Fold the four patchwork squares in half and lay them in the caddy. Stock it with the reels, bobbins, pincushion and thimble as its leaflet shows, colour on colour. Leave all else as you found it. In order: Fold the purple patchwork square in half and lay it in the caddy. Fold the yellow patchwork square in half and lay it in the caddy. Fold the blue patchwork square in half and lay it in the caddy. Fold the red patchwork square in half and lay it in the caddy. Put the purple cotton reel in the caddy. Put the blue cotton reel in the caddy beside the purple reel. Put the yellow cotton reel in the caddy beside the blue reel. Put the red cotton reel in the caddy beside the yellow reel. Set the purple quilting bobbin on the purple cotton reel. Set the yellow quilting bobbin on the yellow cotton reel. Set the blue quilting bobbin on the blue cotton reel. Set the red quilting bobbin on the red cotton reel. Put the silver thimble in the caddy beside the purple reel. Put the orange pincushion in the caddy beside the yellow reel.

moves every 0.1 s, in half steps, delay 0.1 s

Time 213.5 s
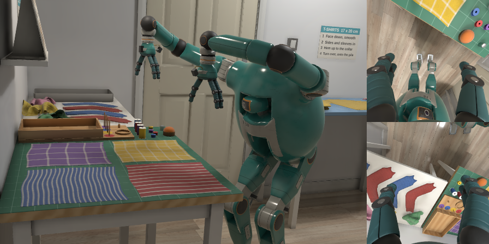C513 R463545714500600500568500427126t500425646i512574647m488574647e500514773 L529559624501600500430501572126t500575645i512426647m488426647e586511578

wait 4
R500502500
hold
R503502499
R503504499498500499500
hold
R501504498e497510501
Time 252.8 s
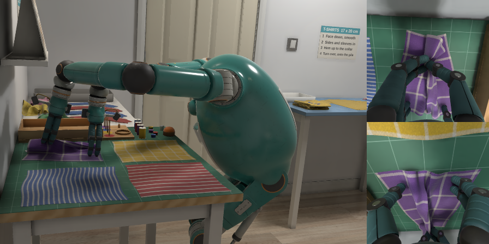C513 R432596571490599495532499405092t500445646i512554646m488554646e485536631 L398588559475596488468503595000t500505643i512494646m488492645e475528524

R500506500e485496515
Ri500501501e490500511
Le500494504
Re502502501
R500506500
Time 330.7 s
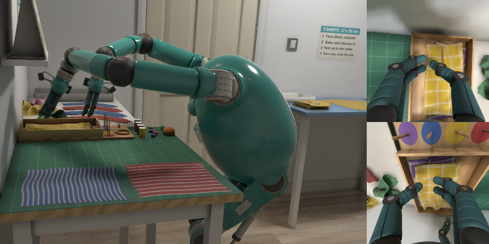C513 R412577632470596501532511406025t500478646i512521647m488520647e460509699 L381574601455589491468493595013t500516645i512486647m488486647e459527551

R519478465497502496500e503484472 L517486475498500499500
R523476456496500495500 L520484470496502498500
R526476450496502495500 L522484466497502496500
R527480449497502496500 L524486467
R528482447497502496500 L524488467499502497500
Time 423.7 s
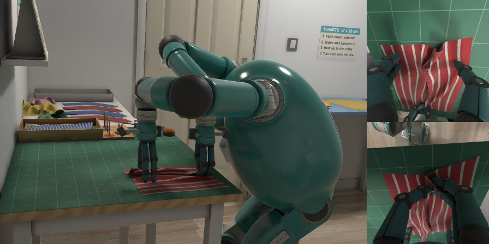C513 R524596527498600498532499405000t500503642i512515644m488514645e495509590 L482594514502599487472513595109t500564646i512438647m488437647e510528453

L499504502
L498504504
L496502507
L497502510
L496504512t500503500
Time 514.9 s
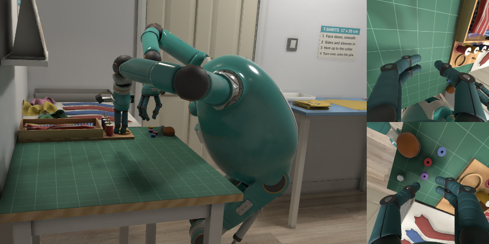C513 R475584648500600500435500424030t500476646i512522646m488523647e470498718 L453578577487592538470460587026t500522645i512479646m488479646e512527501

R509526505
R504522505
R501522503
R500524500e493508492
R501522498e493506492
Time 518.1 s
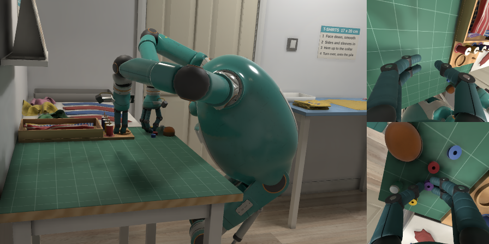C513 R476595649500600500435500424011t500485645i512512646m488514646e466504716 L453578577487592538470460587026t500522645i512479646m488479646e512527501

R500482500
R500472500
R500466500t500507497i500495498m500494498
R493460501
R486456502
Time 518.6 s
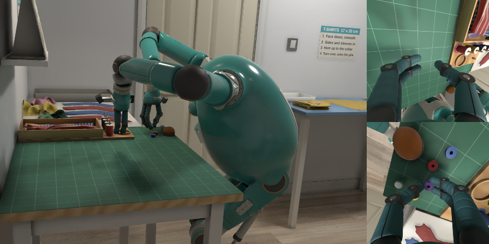C513 R476590649500600500435499424011t500485645i512512646m488514646e468501717 L453578577487592538470460587026t500522645i512479646m488479646e512527501

R477456501m500493497
R466458500e514482512
R462464500t500507497i500494498
R459472501m500493498
R458478503
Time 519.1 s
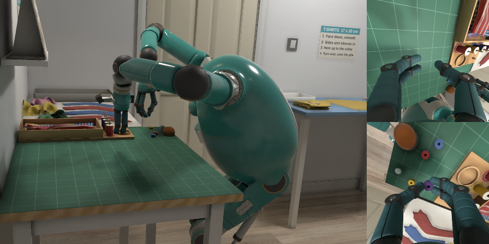C513 R468578649500600500435500424010t500485645i512512646m488514646e472497721 L453578577487592538470460587026t500522645i512479646m488479646e512527501

R456480502
R454482501
R453484500t500508497
R450486501
R449488503e497500494
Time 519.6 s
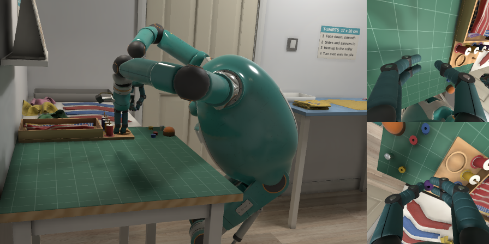C513 R455572650500600500435500424010t500485645i512511646m488514646e471498722 L453578577487592538470460587026t500522645i512479646m488479646e512527501

R449490503m500492497e496500491
R448492500e492506489
R450496501e490510488
R449496503e490510488
R449500503e490510486
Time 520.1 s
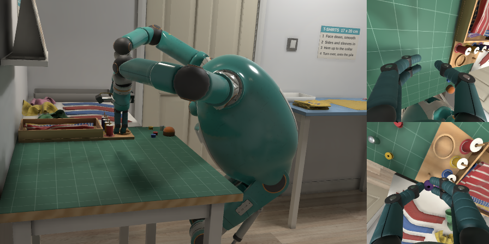C513 R441570650500600500435500424010t500485645i512511646m488514646e469500719 L453578577487592538470460587026t500522645i512479646m488479646e512527501

R452502502
R454504501
R462504500
R470504500
R479504501
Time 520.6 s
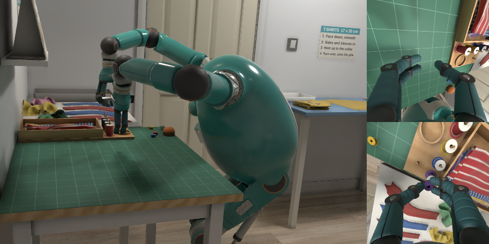C513 R429571650500600500435500424010t500485645i512511646m488514646e466503715 L453578577487592538470460587026t500522645i512479646m488479646e512527501

hold
R497500501
hold
hold
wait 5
R503504499
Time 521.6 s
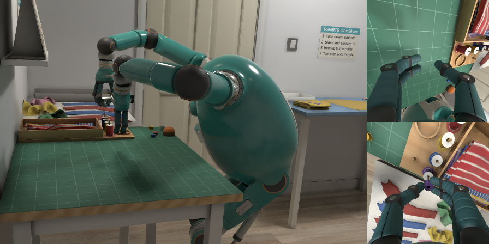C513 R427571651500600500435500424010t500485645i512511646m488514646e466504714 L453578577487592538470460587026t500522645i512479646m488479646e512527501

R503508499
R502512501
R500514500
R500514500
R500512500
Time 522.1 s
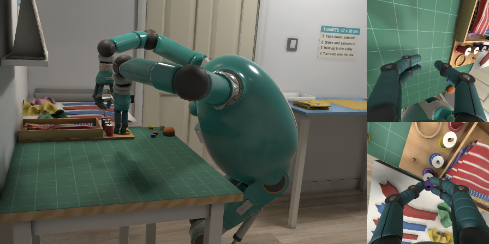C513 R427574650500600500435500424010t500485645i512511646m488514646e465505715 L453578577487592538470460587026t500522645i512479646m488479646e512527501

R500512500
R500512500
R500512500
R500512500
R500512500e499500497
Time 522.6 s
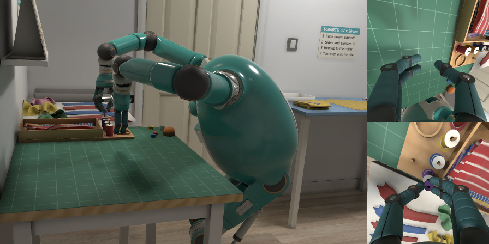C513 R427578650500600500435500424010t500485645i512511646m488514646e464507715 L453578577487592538470460587026t500522645i512479646m488479646e512527501

R500514500e499500497
R500512500
R500510500
R500508500
hold
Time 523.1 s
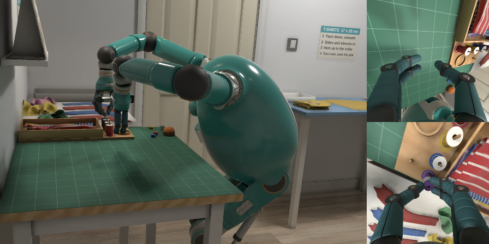C513 R427581650500600500435500424010t500485645i512511646m488514646e464507714 L453578577487592538470460587026t500522645i512479646m488479646e512527501

hold
hold
Rt500504498i500498499m500496498
Rt500499500i500499500m500499500
Rt500499500i500502500m500502500
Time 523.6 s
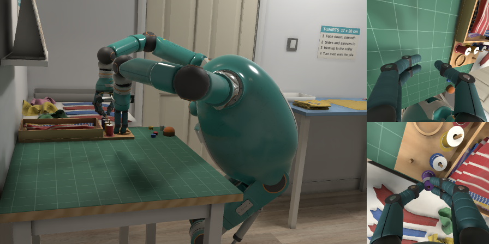C513 R427581650500600500435500424011t500484645i512512646m488514646e464507714 L453578577487592538470460587026t500522645i512479646m488479646e512527501

Rt500498500i500503500m500503500
Rt500497500i500504500m500504500
Rt500493500i500509500m500507500
Rt500495500
Rt500496500
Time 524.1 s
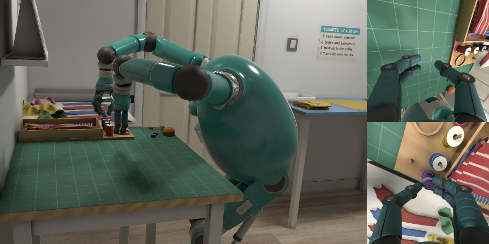C513 R427581650500600500435500424025t500478645i512520646m488521646e464507714 L453578577487592538470460587026t500522645i512479646m488479646e512527501

hold
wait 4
R500498500
R500494500
R500486500
R500480500
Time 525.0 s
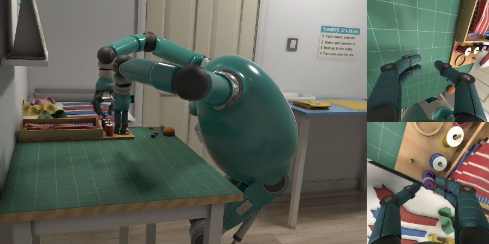C513 R427580650500600500435500424029t500476645i512522646m488522646e464507714 L453578577487592538470460587026t500522645i512479646m488479646e512527501

R502474501
R512472502
R532474508
R548482512e520476526
R553490514
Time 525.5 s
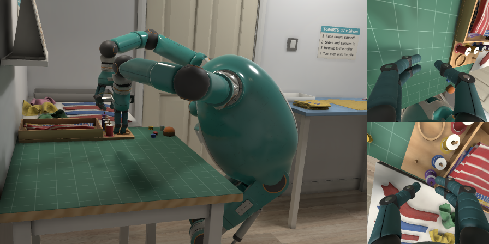C513 R432573652499600500435499424029t500476645i512522646m488522646e468502718 L453578577487592538470460587026t500522645i512479646m488479646e512527501

R553496514
R552502513
R552506513
R552508513
R553512512e514492521
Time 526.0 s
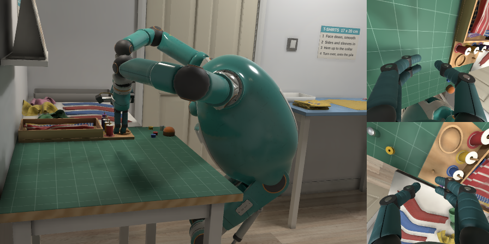C513 R447573656499600500435499424029t500476645i512522646m488522646e472500726 L453578577487592538470460587026t500522645i512479646m488479646e512527501

R553514512e515492519
R552514513e513496518
R549516514e510500519
R547518513e510500516
R548522512e507502513
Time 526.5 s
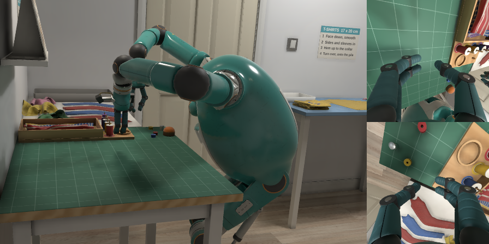C513 R461577659499600500435499424029t500476645i512522646m488522646e475499731 L453577577487592538470460587026t500522645i512479646m488479646e512527501

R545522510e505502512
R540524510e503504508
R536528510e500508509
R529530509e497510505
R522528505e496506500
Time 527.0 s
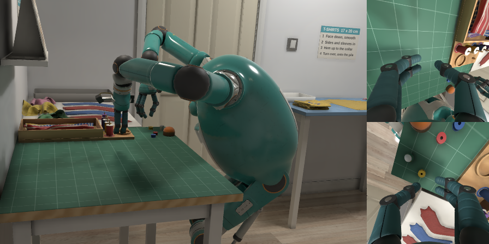C513 R472584662500600500435499424029t500476645i512522646m488522646e476501733 L453578577487592538470460587026t500522645i512479646m488479646e512527501

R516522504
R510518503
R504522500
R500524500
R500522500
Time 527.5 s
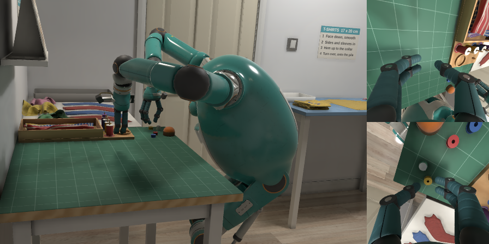C513 R475591663500600500435500424029t500476645i512522646m488522646e474503732 L453578577487592538470460587026t500522645i512479646m488479646e512527501

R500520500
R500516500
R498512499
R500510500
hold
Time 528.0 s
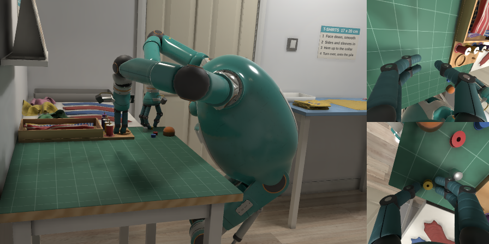C513 R475595663500600500435500424029t500476645i512522646m488522646e472506732 L453578577487592538470460587026t500522645i512479646m488479646e512527501

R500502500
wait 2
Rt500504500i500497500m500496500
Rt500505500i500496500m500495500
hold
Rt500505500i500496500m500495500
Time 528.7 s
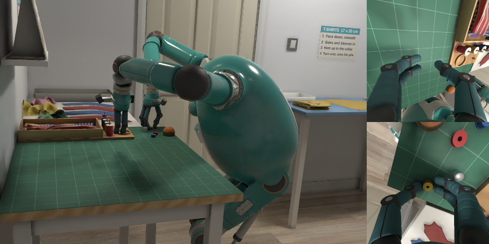C513 R475596663500600500435500424022t500480645i512519646m488519646e472506731 L453578577487592538470460587026t500522645i512479646m488479646e512527501

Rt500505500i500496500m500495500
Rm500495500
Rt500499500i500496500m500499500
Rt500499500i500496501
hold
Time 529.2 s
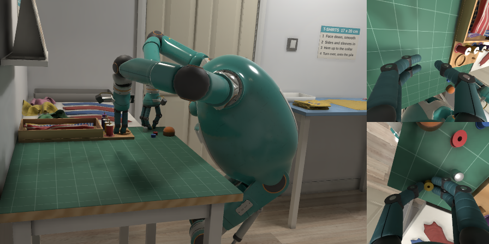C513 R475596663500600500435500424015t500483646i512514646m488516647e472506731 L453578577487592538470460587026t500522645i512479646m488479646e512527501

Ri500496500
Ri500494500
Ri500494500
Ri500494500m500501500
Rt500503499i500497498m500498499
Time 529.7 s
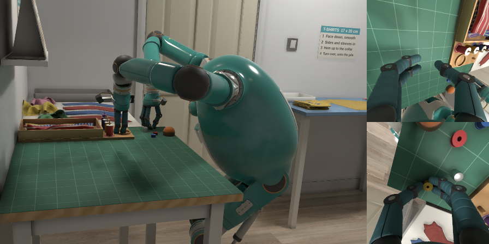C513 R475595663500600500435499424013t500482646i512510648m488516647e472506731 L453578577487592538470460587026t500522645i512479646m488479646e512527501

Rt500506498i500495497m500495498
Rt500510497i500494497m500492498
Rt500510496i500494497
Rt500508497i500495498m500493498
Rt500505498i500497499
